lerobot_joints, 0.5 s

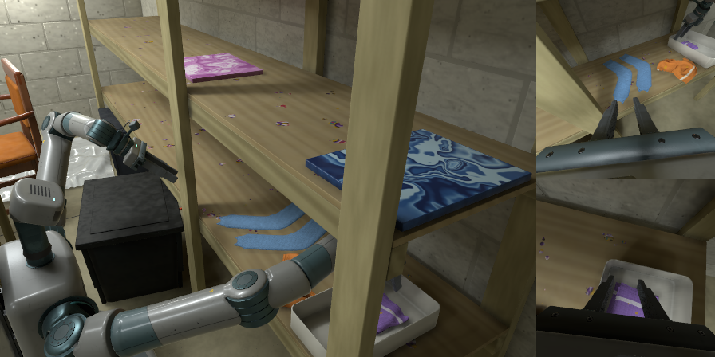R joints 113 35 -107 38 -76 78 0, 851 -483 69, 42 0 -91, 2 -100 0, 54. L joints 147 52 -96 130 100 -70 -119, 490 155 232, 70 -31 -64, -40 -92 0, 36. Torso joints 72. Base. Camera 66 -1037 878, 49 73 -47, 83 -56 0
{"right_j1.pos": 113.2, "right_j2.pos": 35.1, "right_j3.pos": -106.8, "right_j4.pos": 37.7, "right_j5.pos": -76.4, "right_j6.pos": 77.8, "right_j7.pos": 0.3, "right_grip.pos": 43, "left_j1.pos": 147.5, "left_j2.pos": 51.9, "left_j3.pos": -95.6, "left_j4.pos": 129.8, "left_j5.pos": 100.2, "left_j6.pos": -70.3, "left_j7.pos": -118.9, "left_grip.pos": 28, "t1.pos": 71.7, "forward.pos": 0.0, "left.pos": 0.0, "turn_left.pos": 0.0}

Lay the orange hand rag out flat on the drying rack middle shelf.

{"right_j1.pos": 119.5, "right_j2.pos": 43.6, "right_j3.pos": -110.1, "right_j4.pos": 59.0, "right_j5.pos": -81.2, "right_j6.pos": 69.3, "right_j7.pos": 15.2, "right_grip.pos": 35, "left_j1.pos": 141.7, "left_j2.pos": 45.3, "left_j3.pos": -96.4, "left_j4.pos": 127.2, "left_j5.pos": 97.4, "left_j6.pos": -66.1, "left_j7.pos": -119.3, "left_grip.pos": 28, "t1.pos": 72.9, "forward.pos": -0.1, "left.pos": 0.0, "turn_left.pos": 0.0}
